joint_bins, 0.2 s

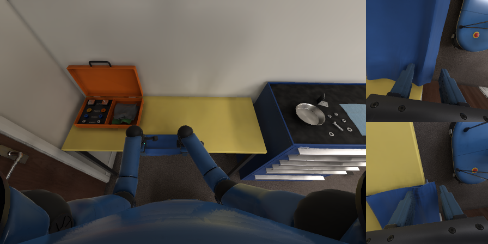R joints -29 12 76 0 -87 -60, 453 -12 14, 1 0 -100, -100 2 -1, 48. L joints 3 3 86 0 -89 86, 455 236 14, 1 0 -100, -100 2 -1, 48. Torso joints 774. Base. Head 0 57. Camera 100 0 887, 54 0 -84, 0 -100 0

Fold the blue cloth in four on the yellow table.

127 127 129 128 128 129 129 128 127 129 128 128 128 130 128 128 128 128 128 128
